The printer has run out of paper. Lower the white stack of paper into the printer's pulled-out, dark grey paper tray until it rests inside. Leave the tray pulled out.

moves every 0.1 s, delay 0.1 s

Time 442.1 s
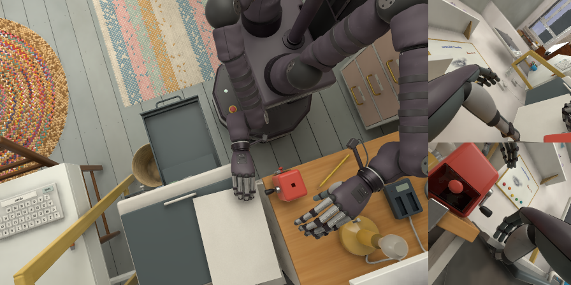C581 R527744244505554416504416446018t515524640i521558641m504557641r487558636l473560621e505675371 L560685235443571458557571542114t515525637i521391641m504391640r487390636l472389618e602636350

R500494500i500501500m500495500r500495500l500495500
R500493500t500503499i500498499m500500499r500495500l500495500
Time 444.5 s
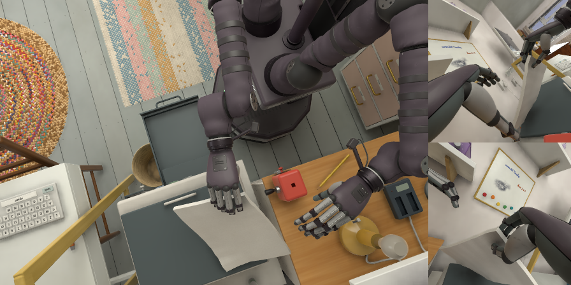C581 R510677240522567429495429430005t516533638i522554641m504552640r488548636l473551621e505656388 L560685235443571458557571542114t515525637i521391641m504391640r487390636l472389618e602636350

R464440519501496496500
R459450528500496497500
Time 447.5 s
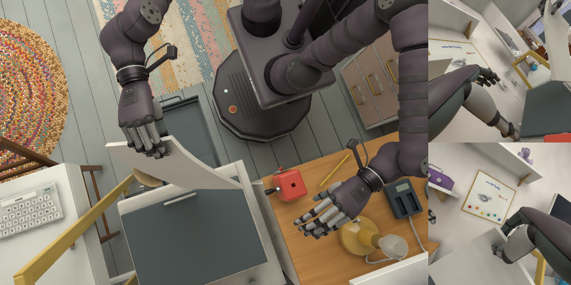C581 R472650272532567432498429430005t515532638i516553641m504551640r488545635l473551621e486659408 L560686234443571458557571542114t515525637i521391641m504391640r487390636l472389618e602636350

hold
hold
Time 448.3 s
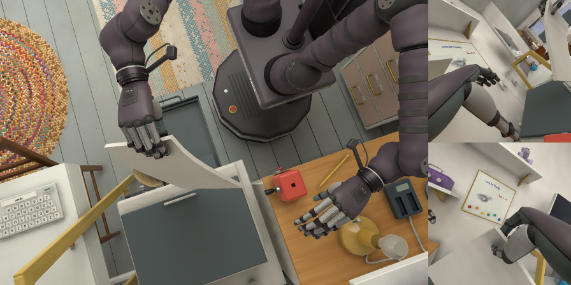C581 R472650272532566432498429430006t514530639i526550640m504551640r488547636l473551621e486659408 L560686234443571458557571542114t515525637i521391641m504391640r487390636l472389618e602636350

Rt501528490i493497498m500491495r501494496
Rt503529490r502492495l500498499
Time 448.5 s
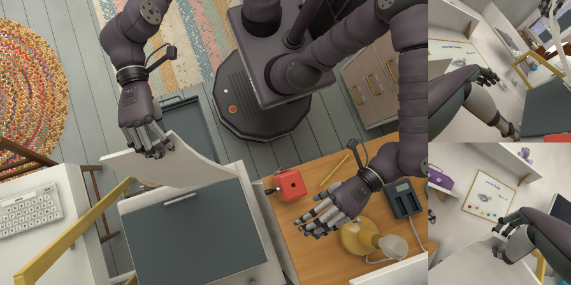C581 R472650272532567432498429430005t510528639i526547639m504551640r487549636l473551621e486659408 L560686234443571458557571542114t515525637i521391641m504391640r487390636l472389618e602636350

Rt504528490i495491495m501491495
Rt502525492i496482491r501494497
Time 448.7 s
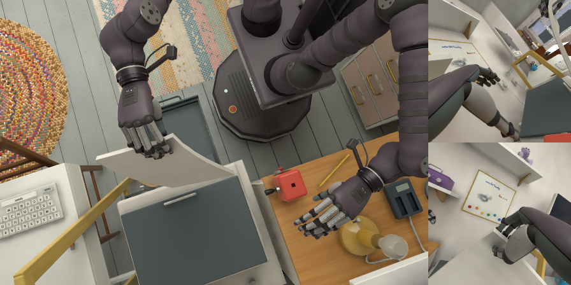C581 R472650272532566432498429430006t513531638i523554641m503551640r488547635l473550620e486659408 L560686234443571458557571542114t515525637i521391641m504391640r487390636l472389618e602636350

Rt500524492i497479489r500497498
hold
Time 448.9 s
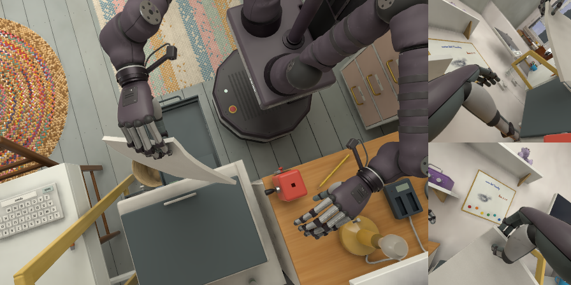C581 R472650272532566432498429430006t514531639i521554641m504551640r488545634l473550620e486659408 L560686234443571458557571542114t515525637i521391641m504391640r487390636l472389618e602636350

hold
hold
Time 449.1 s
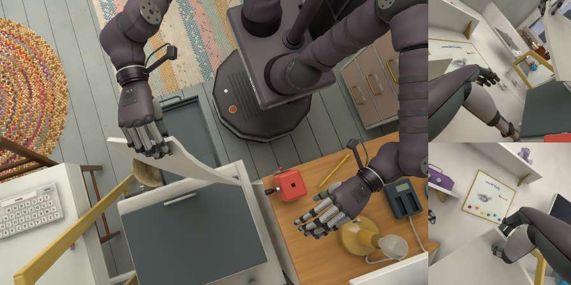C581 R472650272532566432498429430006t514530639i523553641m504551640r487546634l473550620e486659408 L560686234443571458557571542114t515525637i521391641m504391640r487390636l472389618e602636350

Ri497482490
hold
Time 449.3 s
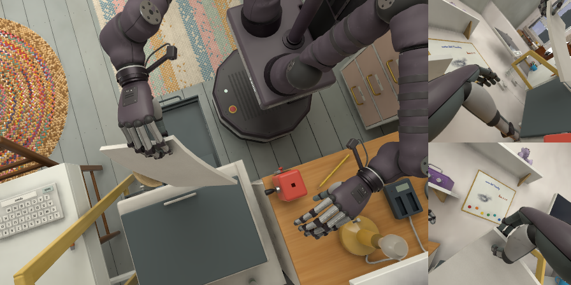C581 R472650272532566432498429430006t513530639i523552640m504551640r487547634l473549620e486659408 L560686234443571458557571542114t515525637i521391641m504391640r487390636l472389618e602636350

Rt501526491
hold
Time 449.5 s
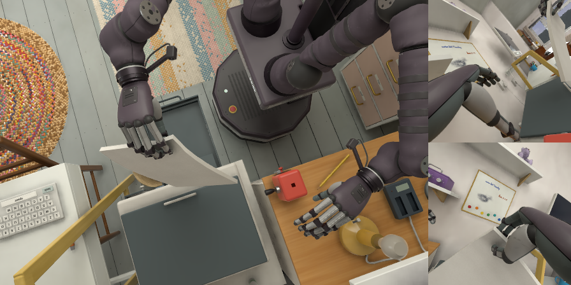C581 R472650272532566432498429430006t513530639i524552640m504551640r487547634l473550620e486659408 L560686234443571458557571542114t515525637i521391641m504391640r487390636l472389618e602636350

hold
hold
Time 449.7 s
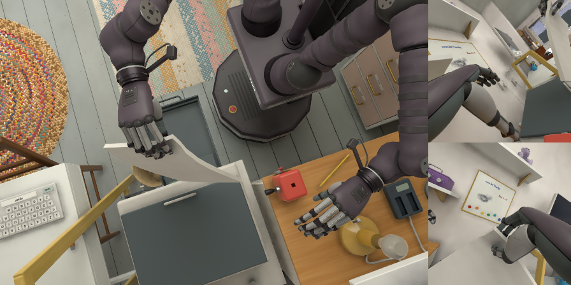C581 R472650272532566432498429430006t513530639i524552640m504551640r487547634l473549620e486659408 L560686234443571458557571542114t515525637i521391641m504391640r487390636l472389618e602636350

Rt502526491i496483491
hold
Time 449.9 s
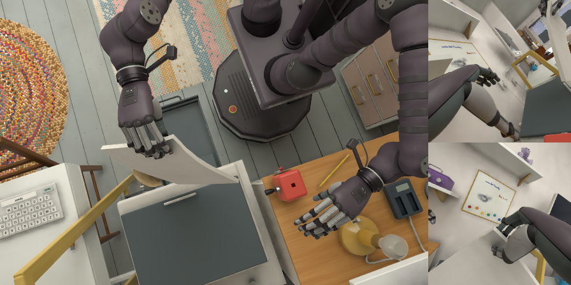C581 R472650272532566432498429430006t513530639i524552640m504551640r487547634l473550620e486659408 L560686234443571458557571542114t515525637i521391641m504391640r487390636l472389618e602636350

hold
hold
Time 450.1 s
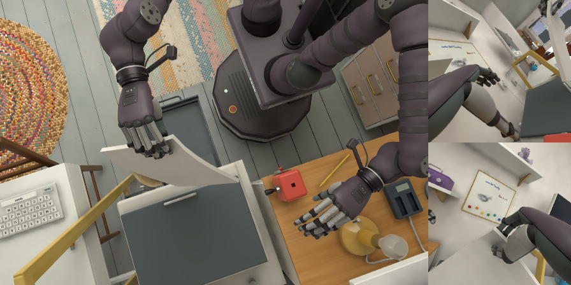C581 R472650272532566432498429430006t514530639i523552640m504551640r487547634l473549620e486659408 L560686234443571458557571542114t515525637i521391641m504391640r487390636l472389618e602636350

hold
Rt503526491i496482490r501496498
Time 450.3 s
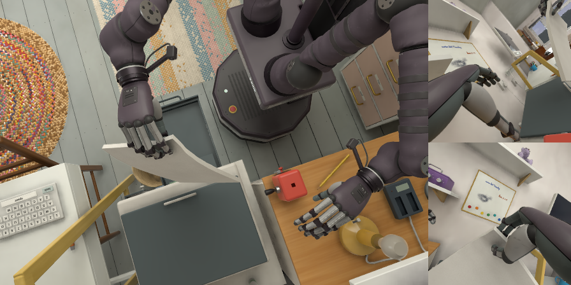C581 R472650272532566432498429430006t514530639i523552640m504551640r487547634l473550620e486659408 L560686234443571458557571542114t515525637i521391641m504391640r487390636l472389618e602636350

hold
hold
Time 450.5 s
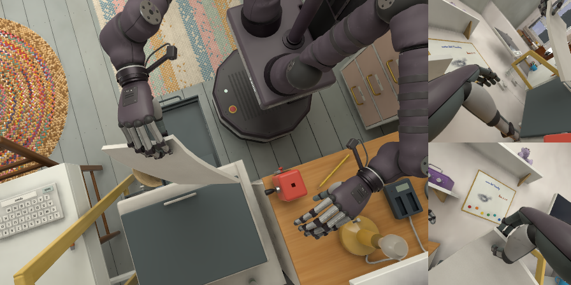C581 R472650272532566432498429430006t514530639i522552640m504551640r487547634l473550620e486659408 L560686234443571458557571542114t515525637i521391641m504391640r487390636l472389618e602636350

Ri498480490
hold
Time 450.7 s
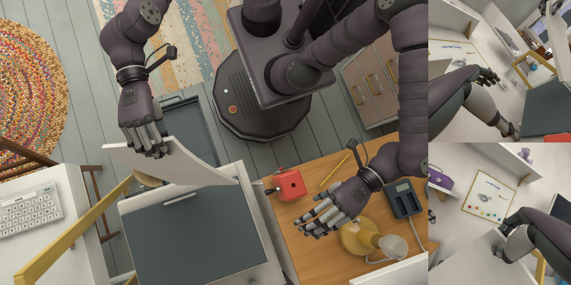C581 R472650272532566432498429430006t514530639i520553640m504550640r488545634l473549620e486659408 L560686234443571458557571542114t515525637i521391641m504391640r487390636l472389618e602636350

hold
hold
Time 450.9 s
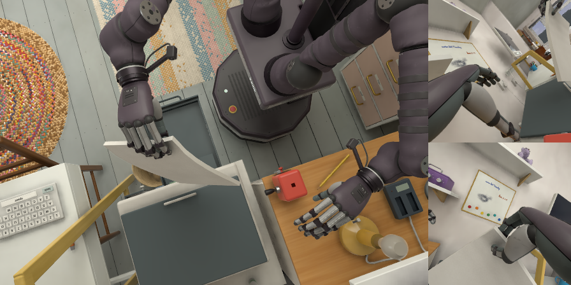C581 R472650272532566432498429430006t514530639i520553641m504550640r488545634l473549620e486659408 L560686234443571458557571542114t515525637i521391641m504391640r487390636l472389618e602636350

hold
hold
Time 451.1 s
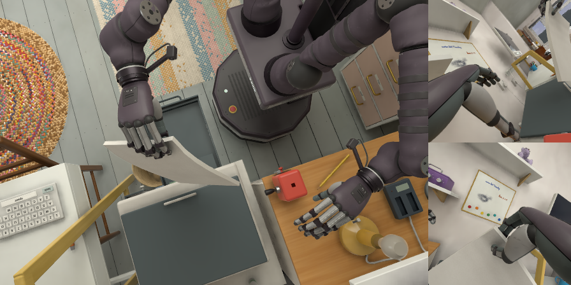C581 R472650272532566432498429430006t514530639i520553641m504550639r488545634l473549620e486659408 L560686234443571458557571542114t515525637i521391641m504391640r487390636l472389618e602636350

hold
hold
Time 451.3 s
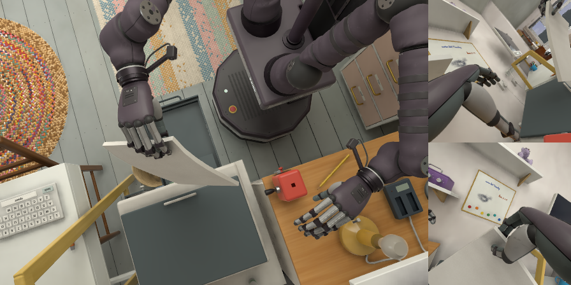C581 R472650272532566432498429430006t514530639i520553641m504550639r488545634l473549620e486659408 L560686234443571458557571542114t515525637i521391641m504391640r487390636l472389618e602636350

Rt503526491i499479489m500493496r501498499
hold
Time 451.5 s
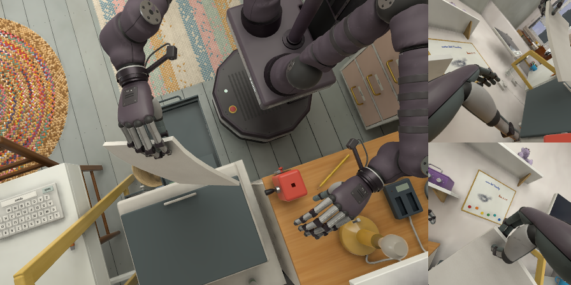C581 R472650272532566432498429430006t515530639i520553641m504550640r488545634l473549620e486659408 L560686234443571458557571542114t515525637i521391641m504391640r487390636l472389618e602636350

hold
Ri495481490
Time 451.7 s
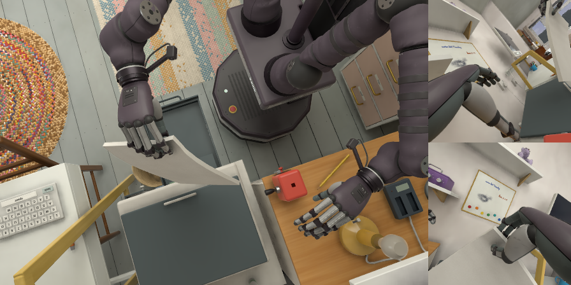C581 R472650272532566432498429430006t515530639i524552640m503550640r488546634l473550620e486659408 L560686234443571458557571542114t515525637i521391641m504391640r487390636l472389618e602636350

hold
hold
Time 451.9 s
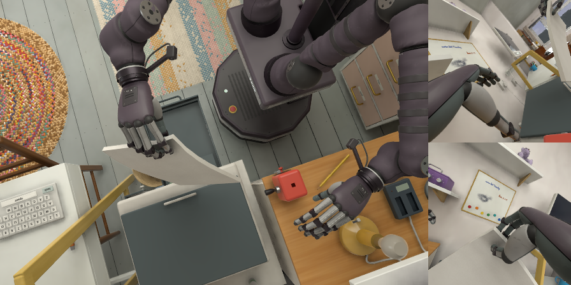C581 R472650272532566432498429430006t515530639i522552640m503550640r488546634l473550620e486659408 L560686234443571458557571542114t515525637i521391641m504391640r487390636l472389618e602636350

Ri498479489
hold
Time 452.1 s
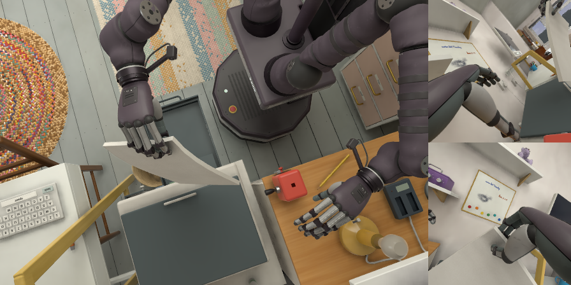C581 R472650272532566432498429430006t515530639i521553641m503550639r488545634l473550620e486659408 L560686234443571458557571542114t515525637i521391641m504391640r487390636l472389618e602636350

R500497503
R492498507500501500500i494482490
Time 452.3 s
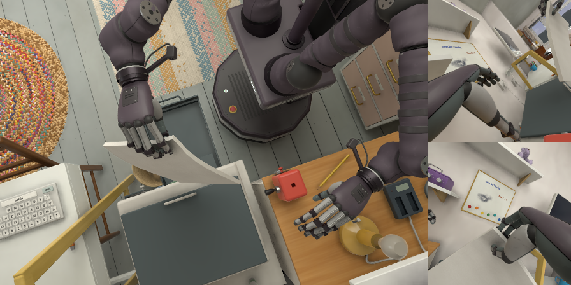C581 R472650272532566432498429430006t515529639i525551640m503550639r488546634l473549620e486659408 L560686234443571458557571542114t515525637i521391641m504391640r487390636l472389618e602636350

R482499514500502500500
R469503523500503500500
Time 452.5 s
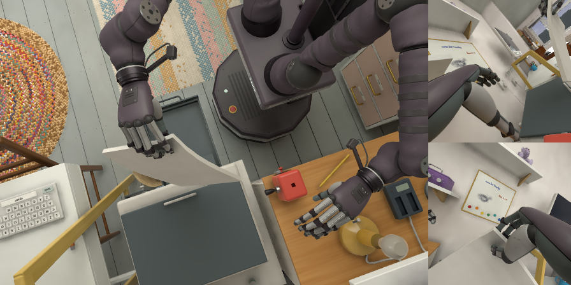C581 R471650272531567432498429429006t515530639i522552640m503550639r488546634l473550620e486659408 L560686234443571458557571542114t515525637i521391641m504391640r487390636l472389618e602636350

R461509531499504500500i498479488m501494496
R459521537499504500500
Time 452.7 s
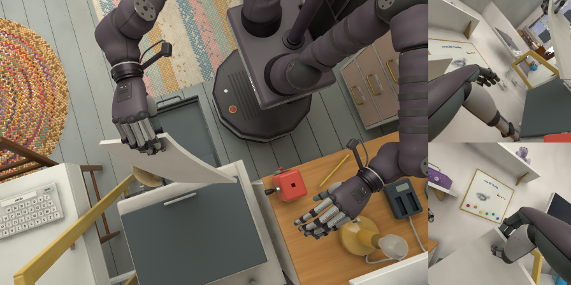C581 R466651276530567432497429429006t515530639i520553641m503550639r489545634l473550620e484659412 L560686234443571458557571542114t515525637i521391641m504391640r487390636l472389618e602636350

R461534541499504500500
R466545542
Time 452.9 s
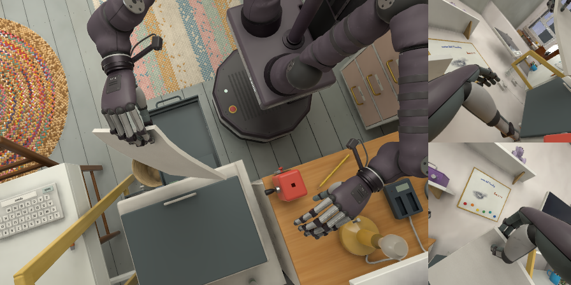C581 R460653280529567431495429430006t515530639i521552640m503550639r489545634l473550620e482660415 L560686234443571458557571542114t515525637i521391641m504391640r487390636l472389618e602636350

R471552543500502500500
R476555539
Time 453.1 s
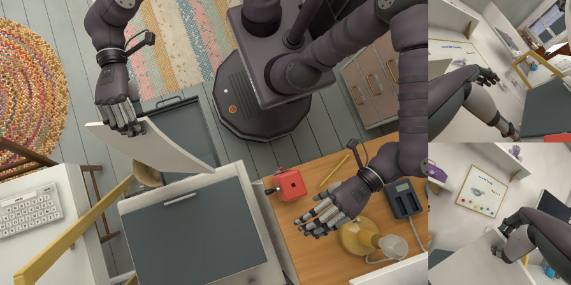C581 R453662288527567430494429430006t515530639i521552640m503550639r489545634l473549620e477662426 L560686235443571458557571542114t515525637i521391641m504391640r487390636l472389618e602636350

R481557535500501500500
R486557527
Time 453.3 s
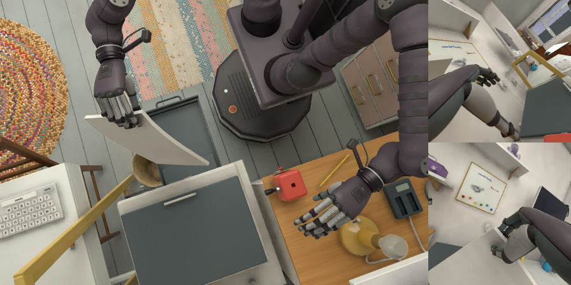C581 R449672294526567430493429430006t515530639i521552640m503550639r489545634l473549620e474665432 L560686234443571458557571542114t515525637i521391641m504391640r487390636l472389618e602636350

R491557521
R495555515
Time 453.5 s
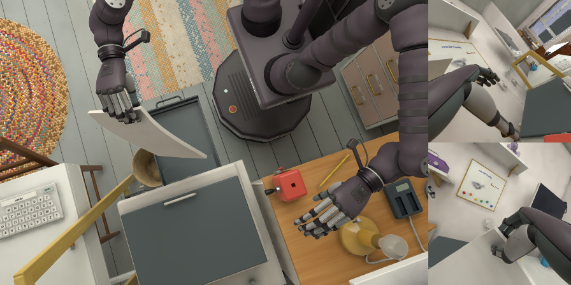C581 R447681298526567430493429430006t515530639i521552640m503550639r489545634l473549620e471669437 L560686234443571458557571542114t515525637i521391641m504391640r487390636l472389618e602636350

R497554512m501495497r500499500
R499549510499500500500
